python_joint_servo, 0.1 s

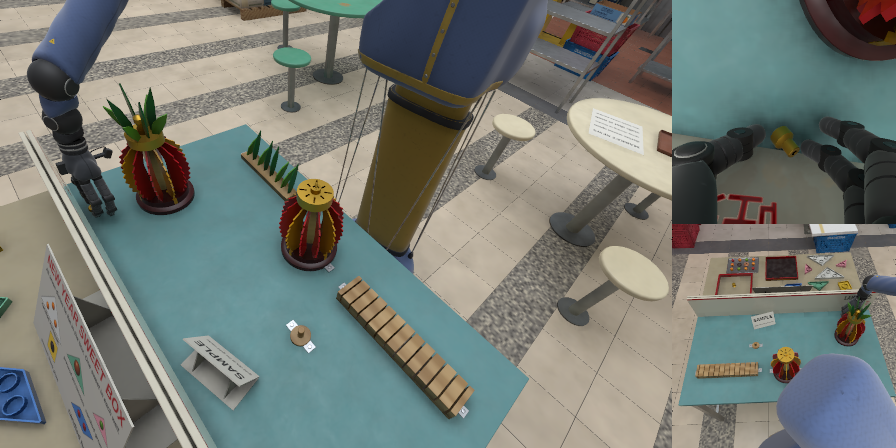R joints 83 47 -124 67 -43 9 27, 873 -562 28, 15 6 -99, 1 100 7, 51, tips 0 -33 176, 15 50 179, -15 31 178. Torso joints 899. Base. Camera 1047 331 813, -58 -31 -76, -59 80 13
arm.servo_j([1.453, 0.829, -2.159, 1.164, -0.742, 0.161, 0.464])
arm.gripper.move(0.051)
arm.move_thumb(0.000, -0.033, 0.176)
arm.move_index(0.015, 0.050, 0.179)
arm.move_middle(-0.015, 0.031, 0.178)
torso.move(0.899)
base.move(0.000, 0.000, 0.000)

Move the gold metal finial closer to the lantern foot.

arm.servo_j([1.445, 0.826, -2.157, 1.158, -0.736, 0.159, 0.464])
base.move(0.000, 0.000, 0.001)
